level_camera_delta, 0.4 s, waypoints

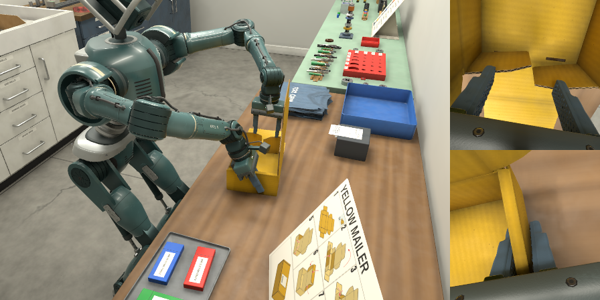R 110 716 899, 47 88 -11, -21 0 -98, 14. L 147 658 1138, -2 100 0, -95 -2 31, 68. Base. Camera 746, 0 54 84, 100 0 0

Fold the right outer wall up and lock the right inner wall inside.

R497509500501501506498 L498510501500500499501 B500500500
